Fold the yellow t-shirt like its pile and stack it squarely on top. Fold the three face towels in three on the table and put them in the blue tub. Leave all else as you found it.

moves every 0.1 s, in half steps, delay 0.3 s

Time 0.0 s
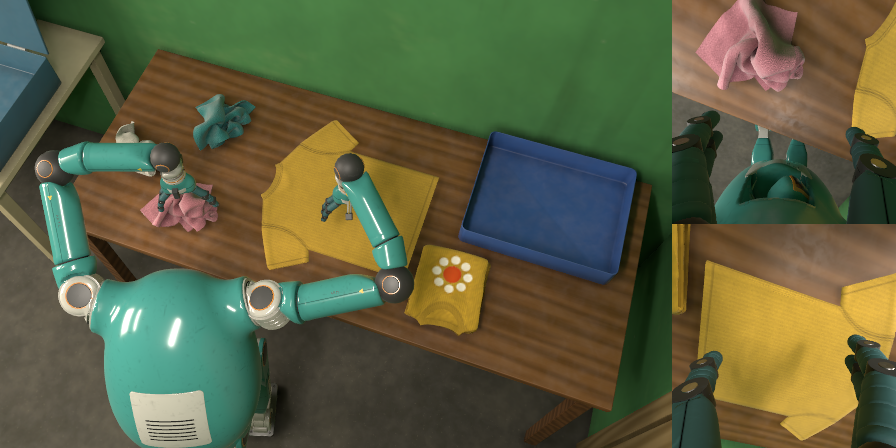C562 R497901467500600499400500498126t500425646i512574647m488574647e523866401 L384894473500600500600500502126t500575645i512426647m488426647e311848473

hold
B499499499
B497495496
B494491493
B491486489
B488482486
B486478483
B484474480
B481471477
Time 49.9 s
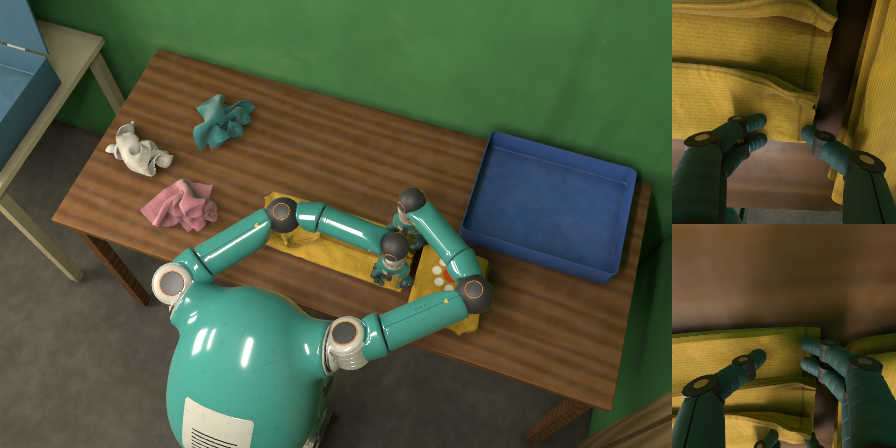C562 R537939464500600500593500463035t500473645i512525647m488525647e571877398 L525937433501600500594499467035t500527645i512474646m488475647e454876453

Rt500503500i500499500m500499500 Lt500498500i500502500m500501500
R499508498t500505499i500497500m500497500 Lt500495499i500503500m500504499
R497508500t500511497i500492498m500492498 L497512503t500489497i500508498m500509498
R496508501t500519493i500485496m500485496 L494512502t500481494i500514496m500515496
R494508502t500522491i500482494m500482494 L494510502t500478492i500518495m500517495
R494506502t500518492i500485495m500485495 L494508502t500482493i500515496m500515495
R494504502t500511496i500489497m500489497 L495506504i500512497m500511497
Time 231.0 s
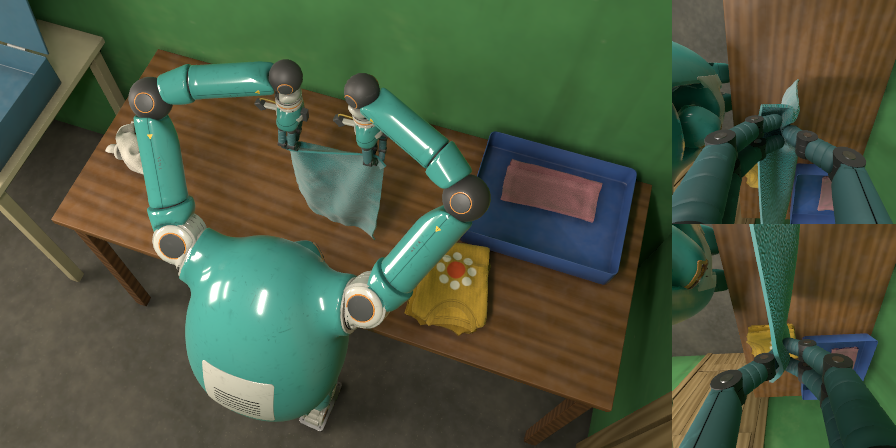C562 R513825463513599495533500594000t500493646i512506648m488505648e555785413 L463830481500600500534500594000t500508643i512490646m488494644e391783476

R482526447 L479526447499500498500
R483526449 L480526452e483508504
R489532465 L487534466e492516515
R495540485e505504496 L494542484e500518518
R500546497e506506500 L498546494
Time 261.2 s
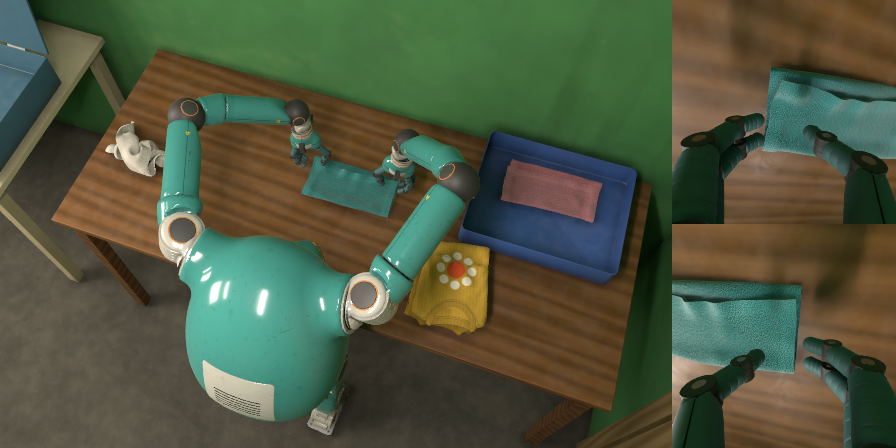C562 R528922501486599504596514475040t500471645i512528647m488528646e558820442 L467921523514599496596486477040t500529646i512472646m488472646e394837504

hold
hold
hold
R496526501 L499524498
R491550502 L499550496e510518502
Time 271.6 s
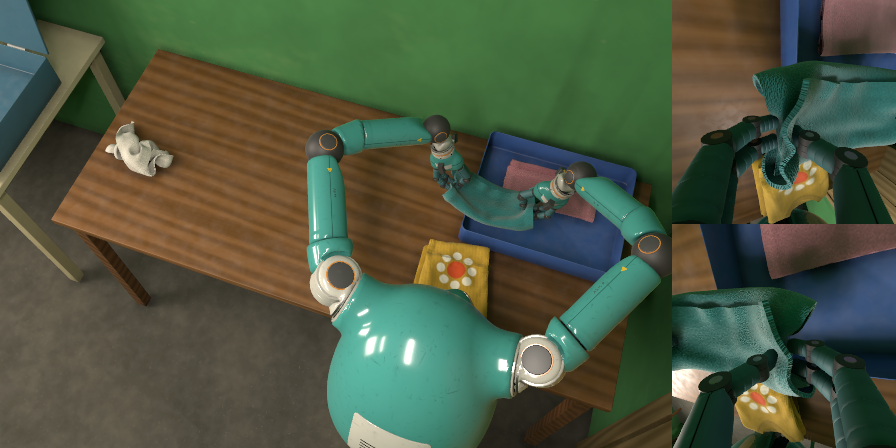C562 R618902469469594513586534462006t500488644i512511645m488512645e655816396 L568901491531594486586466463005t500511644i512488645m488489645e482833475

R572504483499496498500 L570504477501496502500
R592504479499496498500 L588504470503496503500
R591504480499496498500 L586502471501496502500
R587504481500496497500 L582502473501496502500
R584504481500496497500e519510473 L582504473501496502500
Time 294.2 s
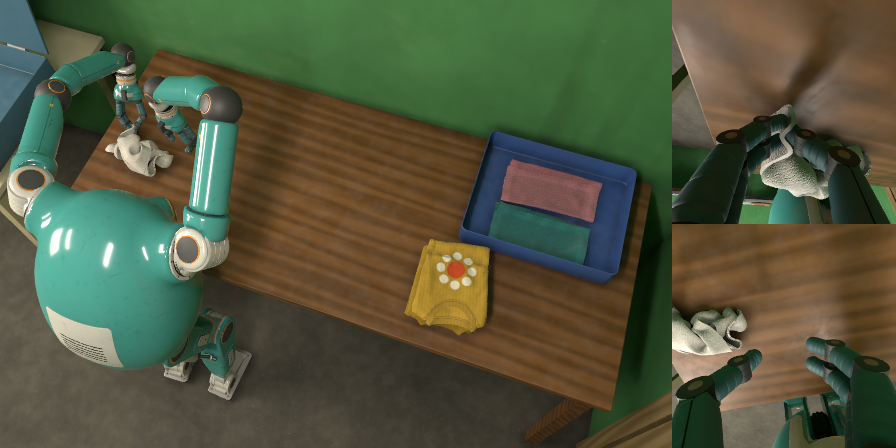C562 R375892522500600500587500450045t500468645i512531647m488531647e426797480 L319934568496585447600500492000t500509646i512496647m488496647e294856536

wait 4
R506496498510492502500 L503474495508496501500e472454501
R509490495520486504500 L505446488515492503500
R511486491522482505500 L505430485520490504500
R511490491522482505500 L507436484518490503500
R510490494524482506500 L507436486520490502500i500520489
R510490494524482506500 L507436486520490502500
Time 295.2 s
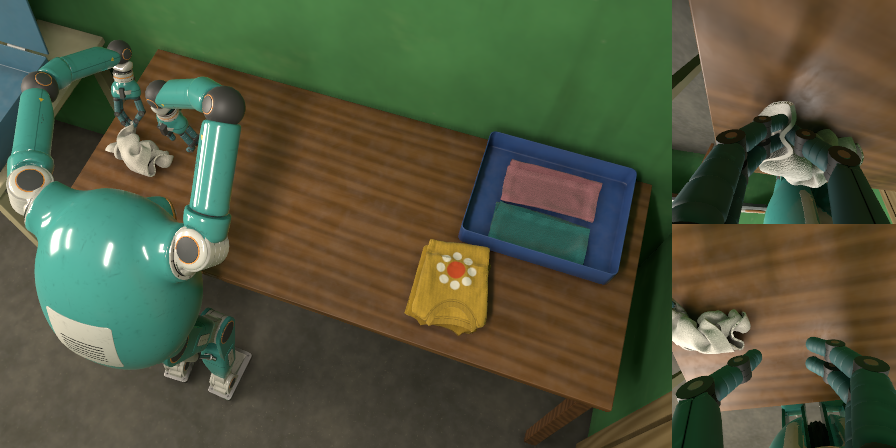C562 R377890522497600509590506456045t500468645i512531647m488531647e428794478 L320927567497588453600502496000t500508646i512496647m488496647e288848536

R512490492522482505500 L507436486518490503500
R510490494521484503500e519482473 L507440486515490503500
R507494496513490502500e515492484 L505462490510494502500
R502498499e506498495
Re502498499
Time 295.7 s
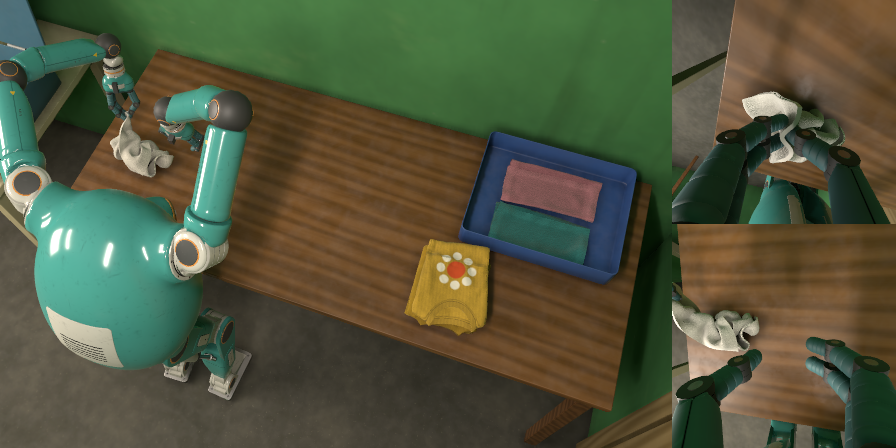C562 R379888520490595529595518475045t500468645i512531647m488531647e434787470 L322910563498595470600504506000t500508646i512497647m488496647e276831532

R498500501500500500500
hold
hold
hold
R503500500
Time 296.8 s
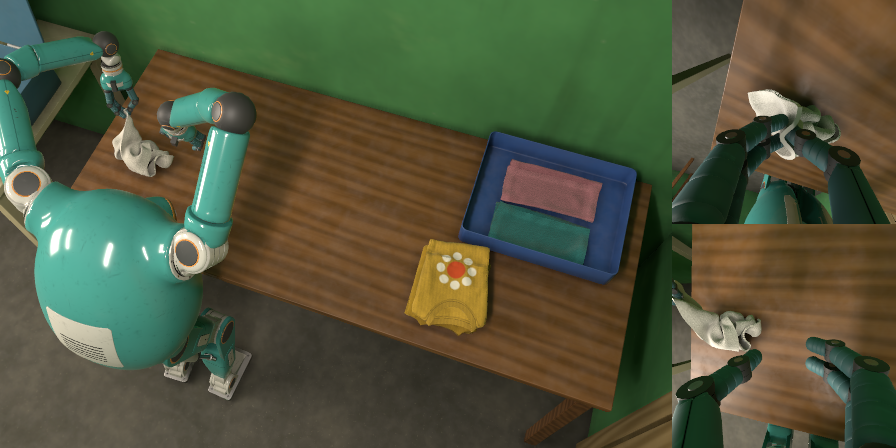C562 R380887520488594532596520478045t500468645i512531647m488531647e436786467 L322907562498596472600504507000t500508646i512497647m488496647e274827530

R519484497525474508500e551504470 L518436484515484503500
R517488499524474506500e551508470 L517440486514484501500
R517486499524476506500 L518438487514484501500
R517486496524476506500 L517438486515484503500
R517484496525476505500 L518434484515484503500e495460478
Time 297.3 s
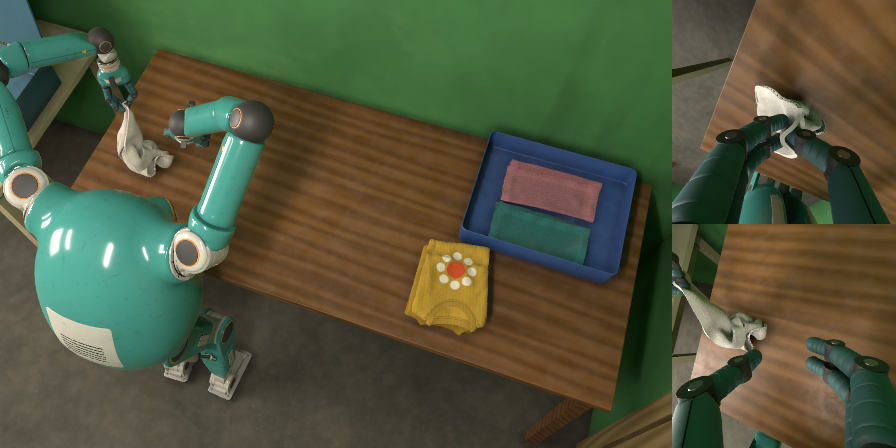C562 R383884519478587544597526498045t500468645i512531647m488531647e447788462 L325895560499599483598504518000t500508646i512497647m488496647e270819526

R519486497525476505500 L518438484514484501500
R517486499524474506500 L517438486514484501500
R518488500524474506500 L517440486515484503500
R518486500524476506500 L521438487515484503500
R518488500524478506500 L529432491517484501500
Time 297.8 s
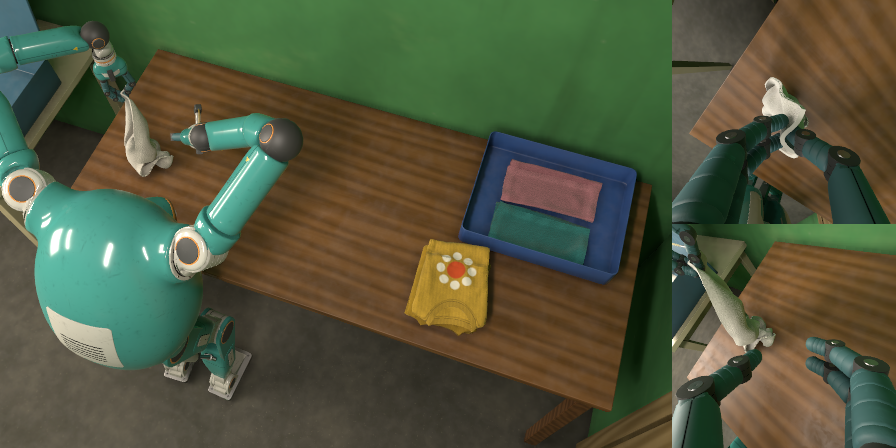C562 R387880519462574555593528526045t500468645i512531647m488531647e463795454 L330878556500600497594501533000t500508646i512497647m488496647e268810521

R518490503525482508500 L536426496516484500500
R520490504525484508500 L540426500516484500500e534458487
R520490504526484506500e548572464 L543426501517486501500e539458488
R520490504528484508500 L541424499517486501500e541462489
R521492503526486509500 L540426500517484501500e542464488
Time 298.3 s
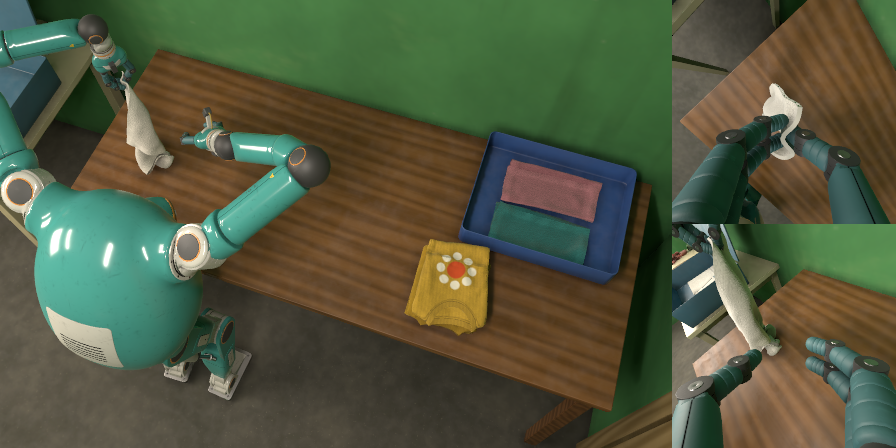C562 R392876519446559560583524551045t500468645i512531647m488531647e477807445 L337861554498599512588497547000t500508646i512497647m488496647e271802517

R520490504526484509500 L541424502517484501500
R520492504526484506500 L540428500516484500500
R520488504526484506500 L543424501517486499500
R520490504526484509500 L540426500518486500500
R520492504526484509500e515560477 L541426499517486501500
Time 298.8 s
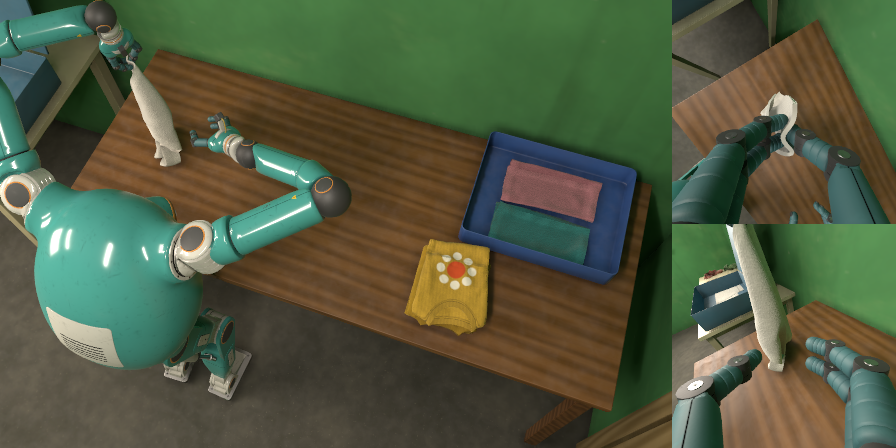C562 R397874520434539564573515567045t500468645i512531647m488531647e487824436 L348840554494596526581489558000t500508646i512497647m488496647e282791514

R520492504525486508500e508544485 L540432500516486500500
R511492504517492504500 L524456501510490499500
hold
hold
hold
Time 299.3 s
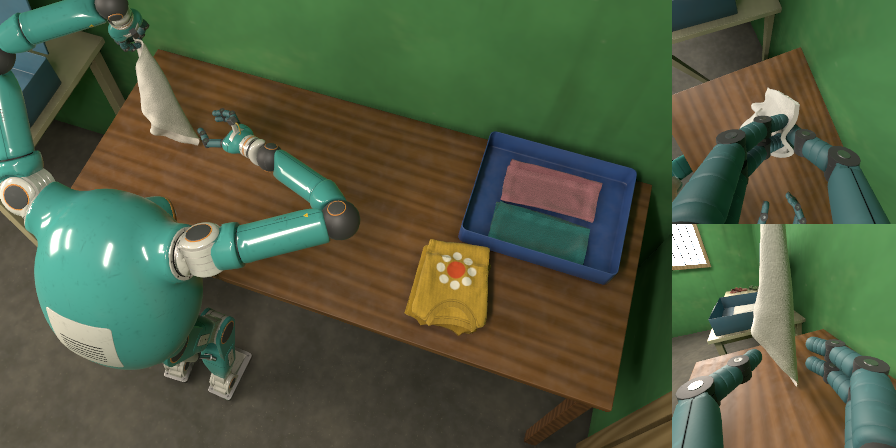C562 R402870521423519560562501579045t500468645i512531647m488531647e491839429 L358820555490591539572480566000t500508646i512497647m488496647e296783509

hold
L502500499
hold
L502500499
hold
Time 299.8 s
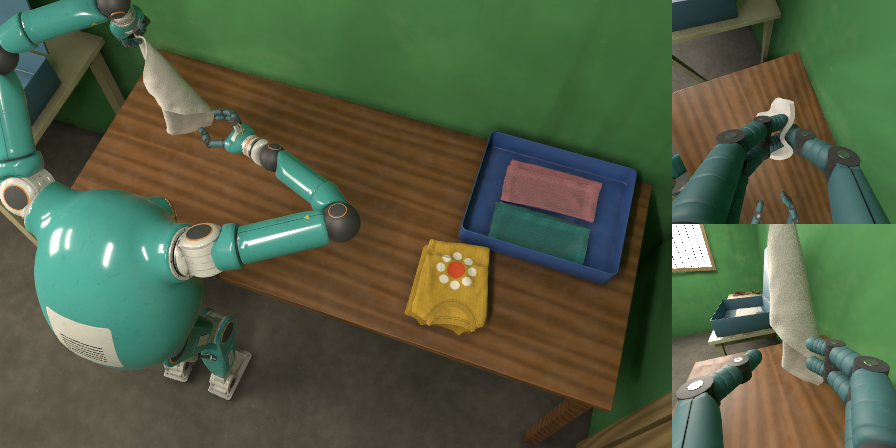C562 R402870521422517560561500579045t500468645i512531647m488531647e492840429 L359819555489591541571479567000t500508646i512497647m488496647e298783509

hold
hold
L499500498498488494500
L497498497495476485500
L495498497493472480500
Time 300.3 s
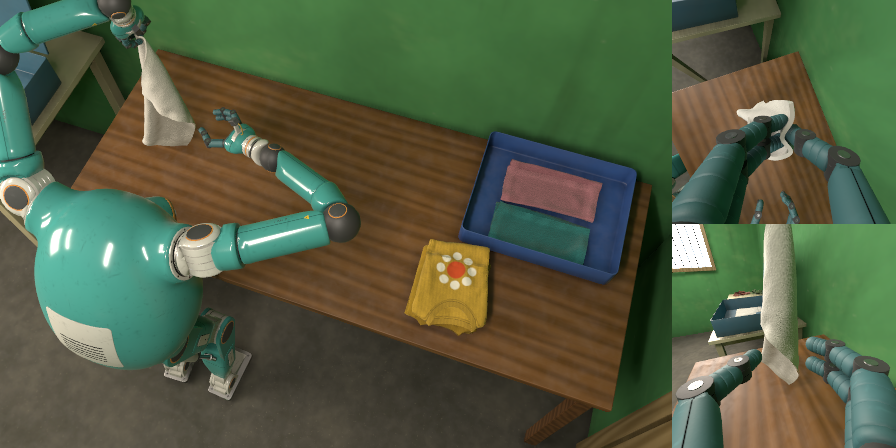C562 R402870521422517560561500579045t500468645i512531647m488531647e492840429 L359819555489591540571479567000t500508646i512497647m488496647e298783509

L495498497493470480500
L495500497492470481500e489498496
L496500495492470481500
L496498495494472481500
L496498495494472481500
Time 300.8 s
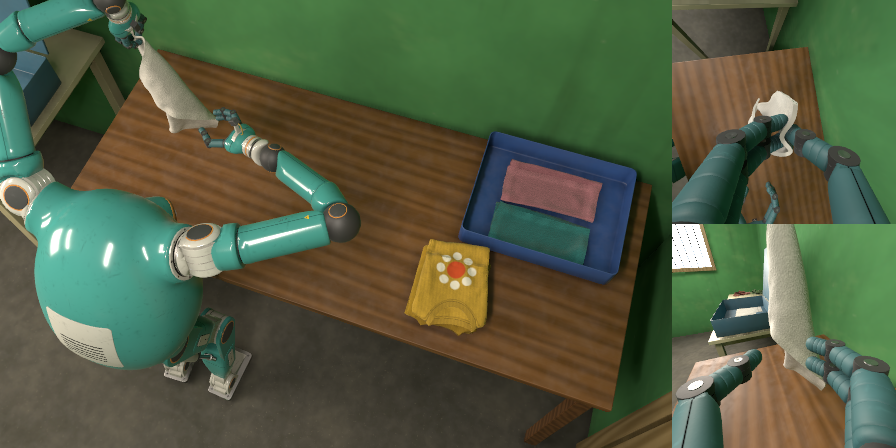C562 R402870521422517560561500579045t500468645i512531647m488531647e492840429 L359818554493594535554474580000t500508646i512497647m488496647e296783509

L496498495492470481500
L495498497492470481500
L495498497493472480500
L496500495494472481500
L495498494493470482500
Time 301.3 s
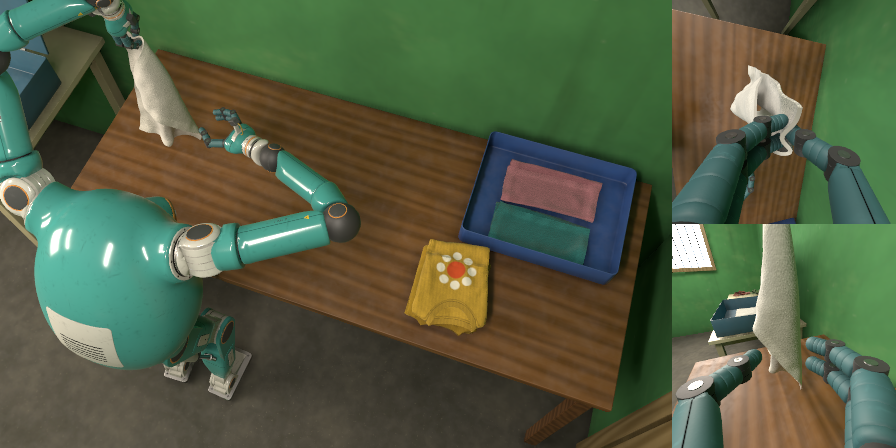C562 R402870521422517560561500579045t500468645i512531647m488531647e492840429 L358818552502596527525473593000t500508646i512497647m488496647e292783508

L496498495492470481500
L496500495493472480500
L496500495493472482500
L493500495490470485500e484510506
L496500495485466489500e494510508
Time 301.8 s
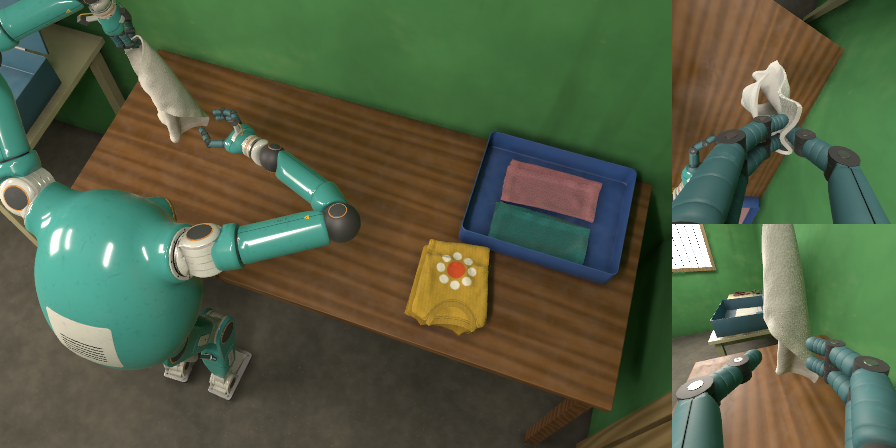C562 R402870521422517560561500579045t500468645i512531647m488531647e492840429 L357818551512597522494478597000t500508646i512497647m488496647e287784508

L496502495484466490500
L496498495485466492500
R500500500 L495500497484466493500
L496500495482466491500
L496502495484466490500
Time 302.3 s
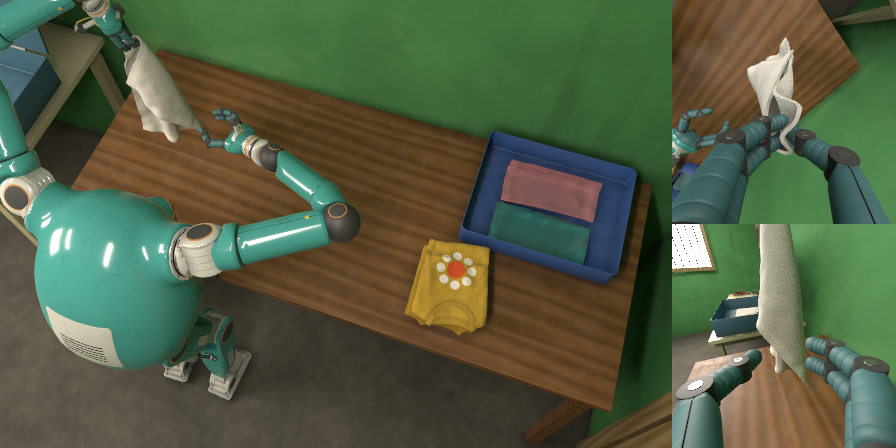C562 R402870521422517560561500579045t500468645i512531647m488531647e492840429 L356818550519597516461493592000t500508646i512497647m488496647e283786509

L495502497485466492500
L495500494485466492500
L495500494484466490500
L496500495484466490500
L495500497485466492500
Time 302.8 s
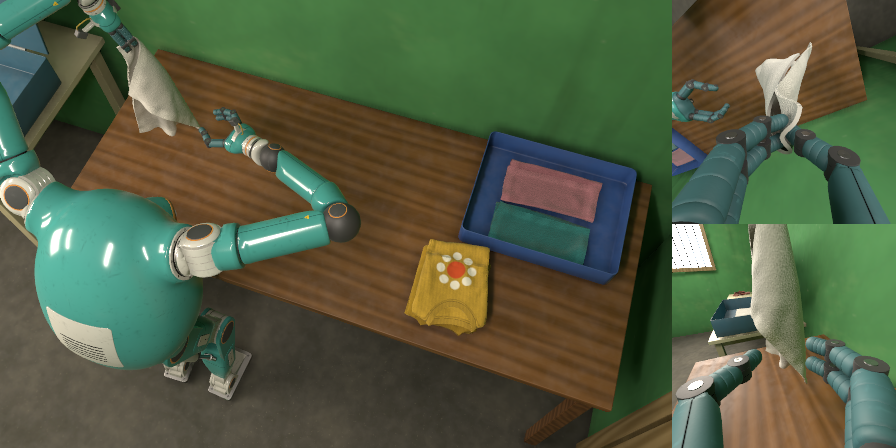C562 R402870521422518560561500579045t500468645i512531647m488531647e492840429 L355818548522597508436508577000t500508646i512497647m488496647e282786509

L496500495485464492500
L498500494485468492500
L497500497490480495500
hold
hold
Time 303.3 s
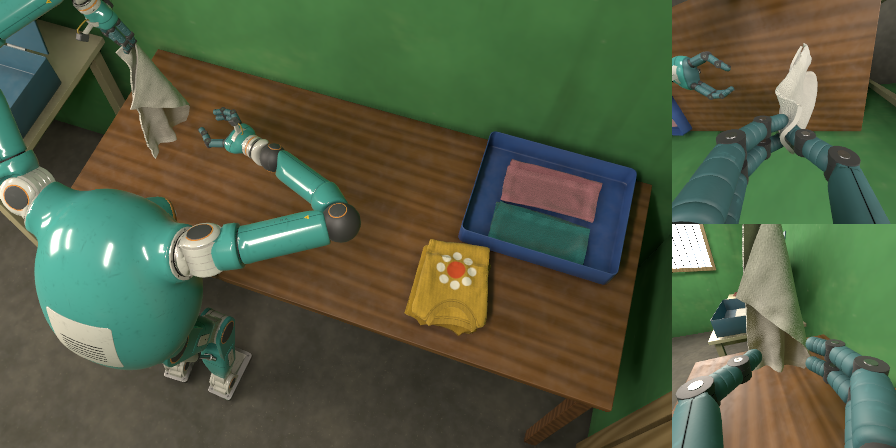C562 R402870521422517560561500579045t500468645i512531647m488531647e492840429 L354819547529596502417524550000t500508646i512497647m488496647e278787508

hold
hold
hold
L497500500
hold
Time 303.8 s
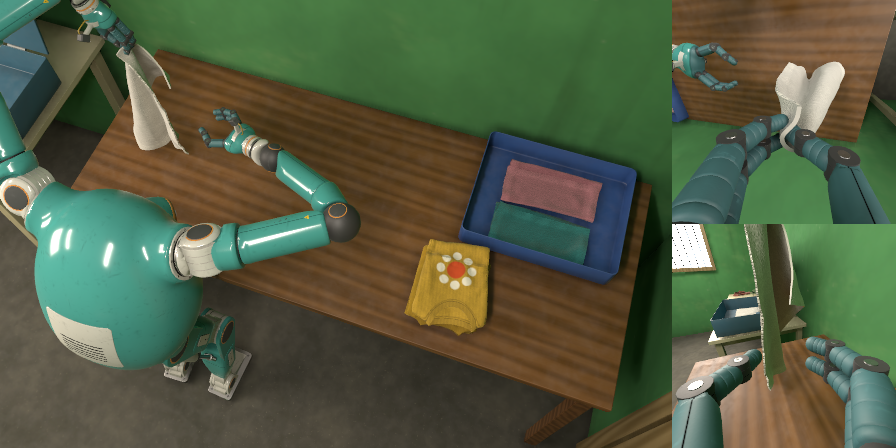C562 R402870521422517560561500579045t500468645i512531647m488531647e492840429 L354819546531595501413528541000t500508646i512497647m488496647e277787508

hold
hold
hold
hold
hold
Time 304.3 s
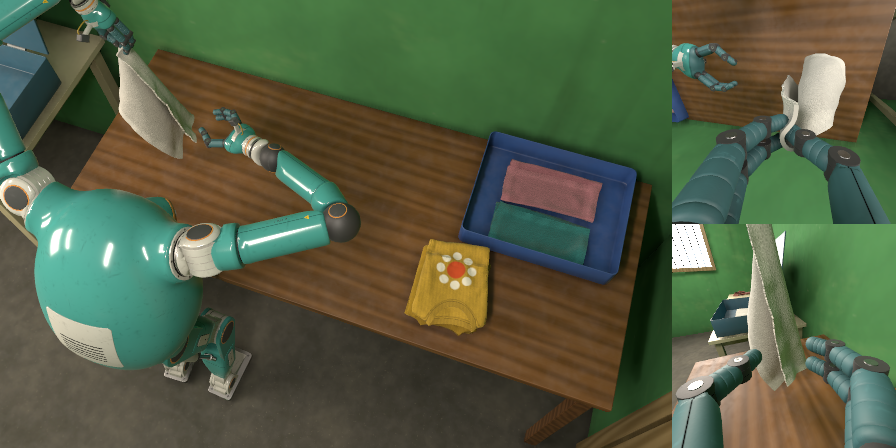C562 R402870521422517560561500579045t500468645i512531647m488531647e492840429 L353819546531595501413528542000t500508646i512497647m488496647e277787508

hold
hold
hold
hold
hold
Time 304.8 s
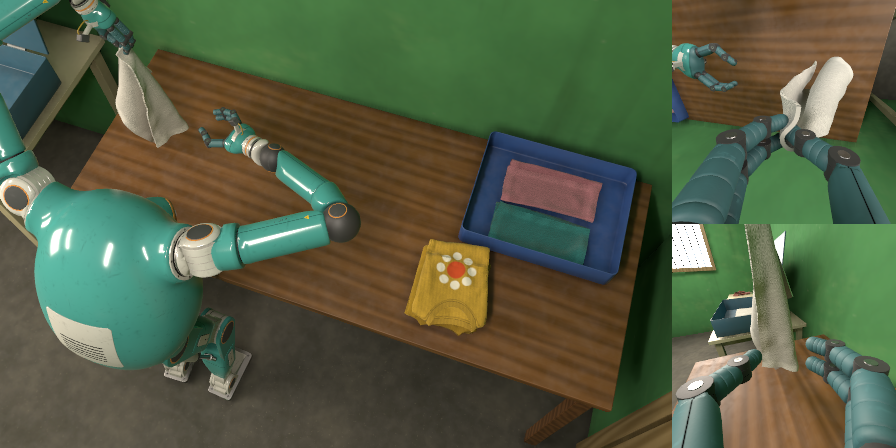C562 R402870521422517560561500579045t500468645i512531647m488531647e492840429 L353819546531595501413528542000t500508646i512497647m488496647e277787508

hold
hold
hold
hold
hold
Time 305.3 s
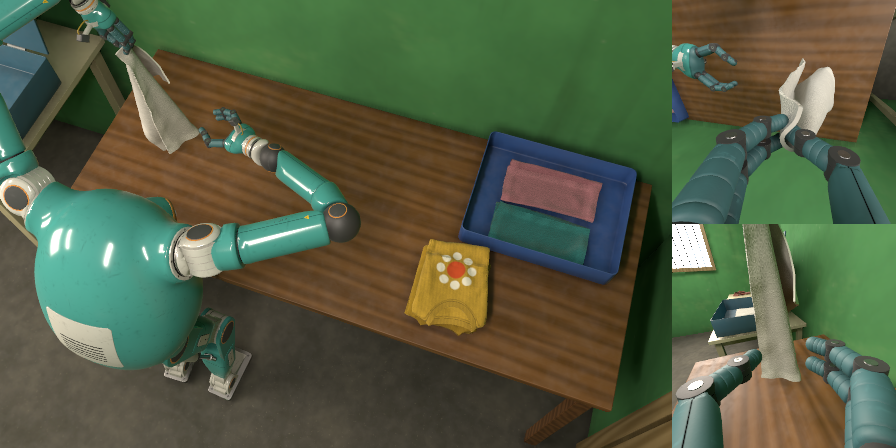C562 R402870521422517560561500579045t500468645i512531647m488531647e492840429 L353819546531595501413528542000t500508646i512497647m488496647e277787508

hold
hold
hold
hold
hold
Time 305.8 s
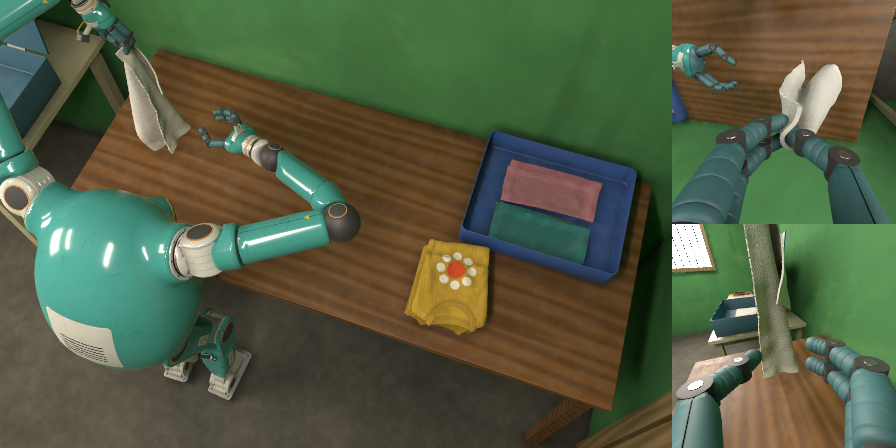C562 R402870521422517560561500579045t500468645i512531647m488531647e492840429 L353819546531595501413528542000t500508646i512497647m488496647e277787508

hold
hold
hold
hold
hold
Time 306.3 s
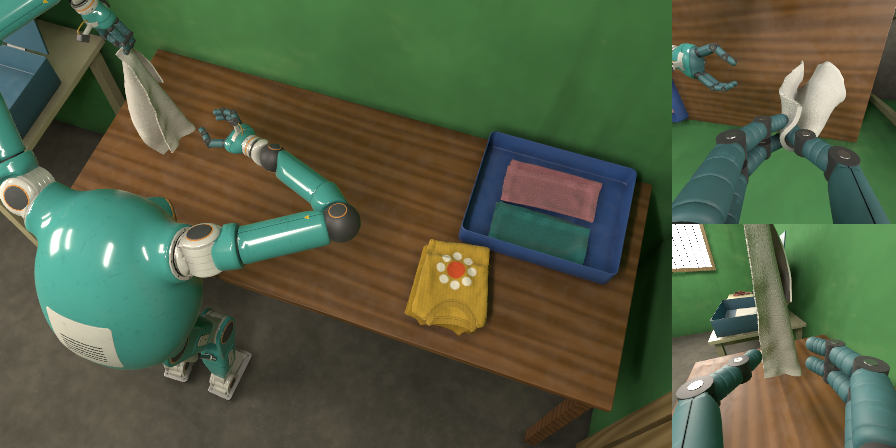C562 R402870521422517560561500579045t500468645i512531647m488531647e492840429 L353819546531595501413528542000t500508646i512497647m488496647e277787508

hold
hold
hold
hold
hold
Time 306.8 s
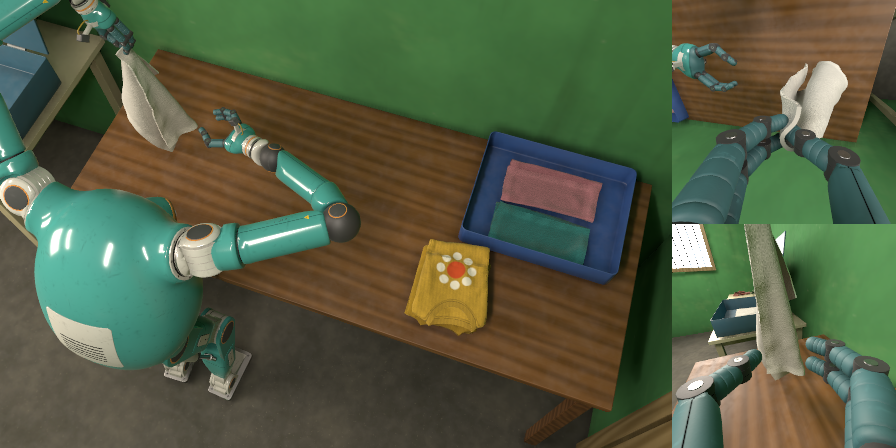C562 R402870521422517560561500579045t500468645i512531647m488531647e492840429 L353819546531595501413528542000t500508646i512497647m488496647e277787508

hold
hold
hold
hold
hold
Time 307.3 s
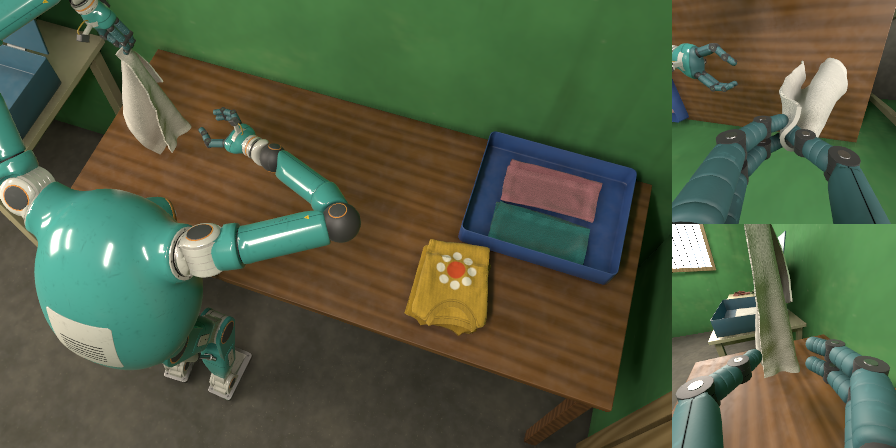C562 R402870521422517560561500579045t500468645i512531647m488531647e492840429 L353819546531595501413528542000t500508646i512497647m488496647e277787508

hold
hold
hold
hold
hold
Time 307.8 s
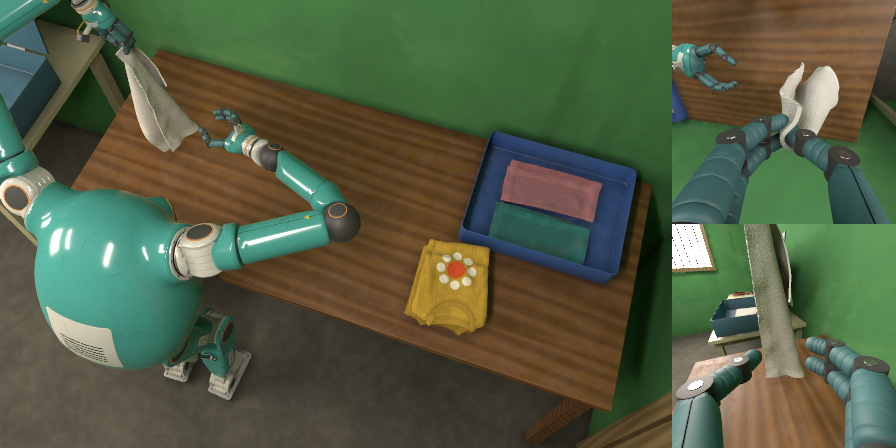C562 R402870521422517560561500579045t500468645i512531647m488531647e492840429 L353819546531595501413528542000t500508646i512497647m488496647e277787508

hold
hold
hold
hold
hold
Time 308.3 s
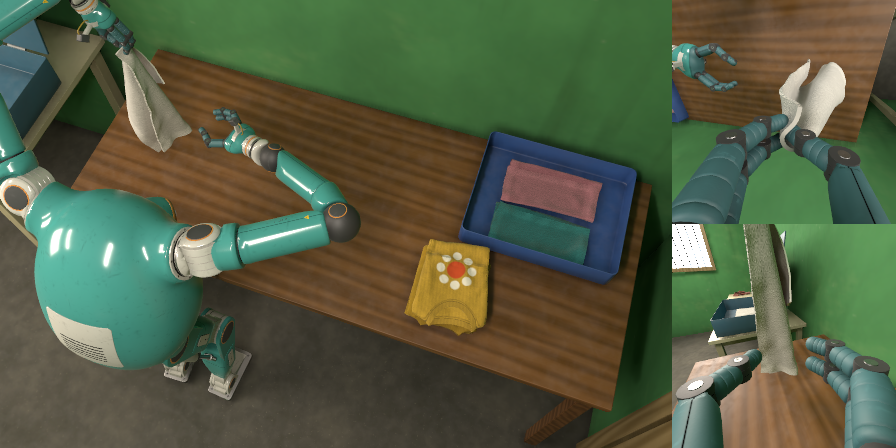C562 R402870521422517560561500579045t500468645i512531647m488531647e492840429 L353819546531595501413528542000t500508646i512497647m488496647e277787508

hold
hold
hold
hold
hold
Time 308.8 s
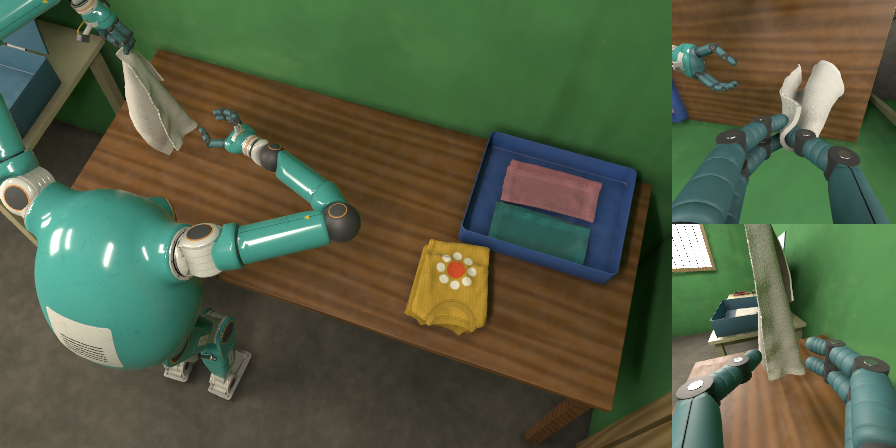C562 R402870521422517560561500579045t500468645i512531647m488531647e492840429 L353819546531595501413528542000t500508646i512497647m488496647e277787508

hold
hold
hold
hold
hold
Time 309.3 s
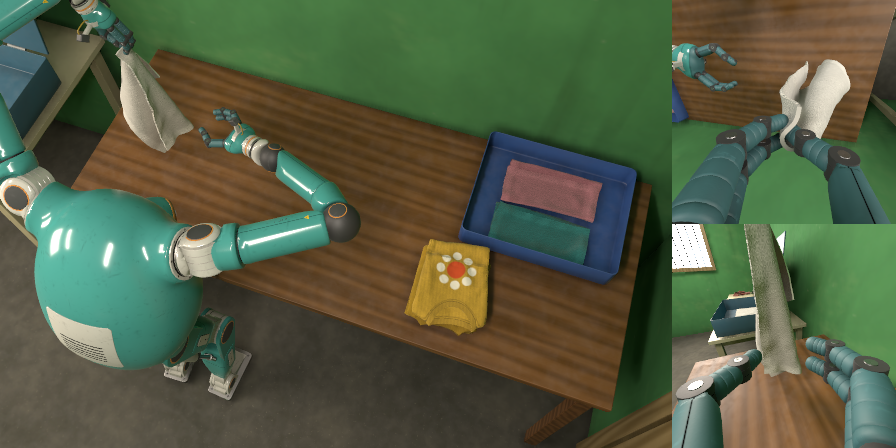C562 R402870521422517560561500579045t500468645i512531647m488531647e492840429 L353819546531595501413528542000t500508646i512497647m488496647e277787508

hold
hold
hold
hold
hold
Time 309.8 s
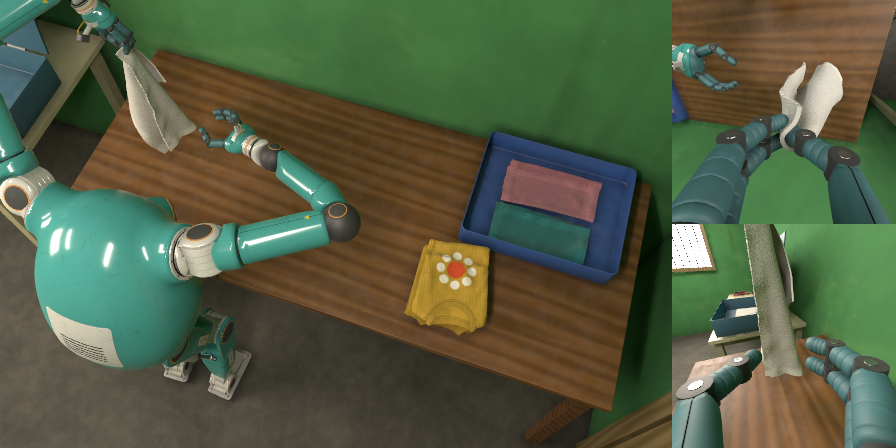C562 R402870521422517560561500579045t500468645i512531647m488531647e492840429 L353819546531595501413528542000t500508646i512497647m488496647e277787508

hold
hold
hold
hold
hold
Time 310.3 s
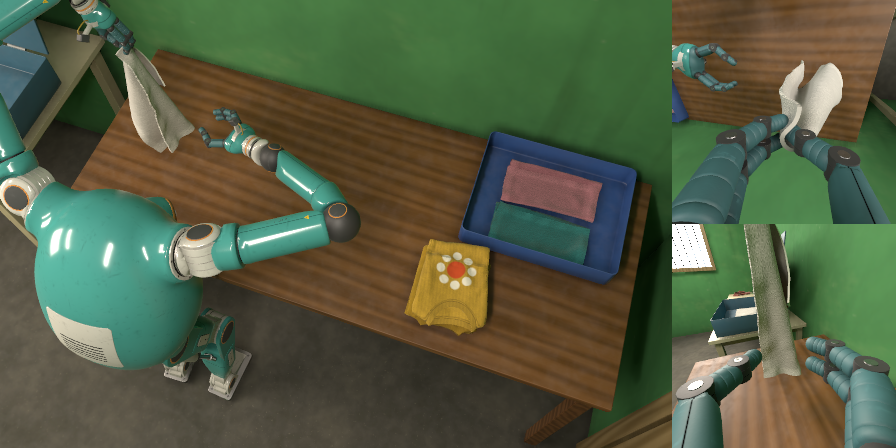C562 R402870521422517560561500579045t500468645i512531647m488531647e492840429 L353819546531595501413528542000t500508646i512497647m488496647e277787508

hold
hold
hold
hold
hold
